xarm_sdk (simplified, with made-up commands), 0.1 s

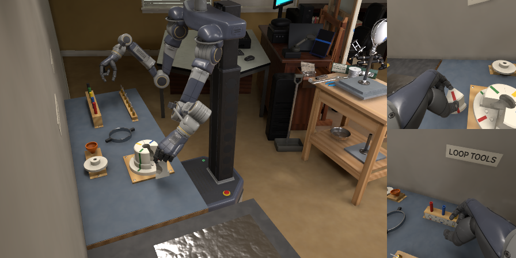R 499 -158 188, 8 48 -88, 100 -5 6, 15, tips 15 26 124, 15 68 125, 6 43 74, -10 40 66, -22 39 59. L 430 540 128, 27 -33 -90, -83 -55 -4, 17, tips 14 -25 124, 15 -68 125, 6 -45 63, -10 -43 56, -22 -42 51. Base. Camera 683 1518 885, -32 -79 -53, -93 38 -1
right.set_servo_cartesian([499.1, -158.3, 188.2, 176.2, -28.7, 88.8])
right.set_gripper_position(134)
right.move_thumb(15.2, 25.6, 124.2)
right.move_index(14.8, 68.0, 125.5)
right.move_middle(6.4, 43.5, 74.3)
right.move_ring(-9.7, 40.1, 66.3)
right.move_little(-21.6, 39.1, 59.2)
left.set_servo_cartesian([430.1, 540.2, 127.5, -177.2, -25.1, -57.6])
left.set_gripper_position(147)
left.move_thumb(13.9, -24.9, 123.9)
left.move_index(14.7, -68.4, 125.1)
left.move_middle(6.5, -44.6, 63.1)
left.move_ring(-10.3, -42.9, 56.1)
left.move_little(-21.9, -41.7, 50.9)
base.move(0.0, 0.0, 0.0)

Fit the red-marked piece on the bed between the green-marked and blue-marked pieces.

right.set_servo_cartesian([499.0, -158.3, 188.3, 176.2, -28.7, 88.8])
right.set_gripper_position(140)
right.move_thumb(14.5, 24.8, 124.2)
right.move_index(14.6, 68.2, 125.5)
right.move_middle(6.4, 43.4, 74.5)
right.move_ring(-10.3, 40.3, 65.7)
right.move_little(-20.7, 39.1, 59.4)
left.set_servo_cartesian([425.3, 532.6, 127.5, -177.7, -24.7, -65.4])
left.set_gripper_position(12)
left.move_thumb(15.2, -39.7, 120.1)
left.move_index(16.9, -53.6, 121.2)
left.move_middle(6.5, -44.4, 63.2)
left.move_ring(-10.6, -42.5, 55.6)
left.move_little(-21.4, -41.0, 50.9)
base.move(0.0, 0.1, 0.0)
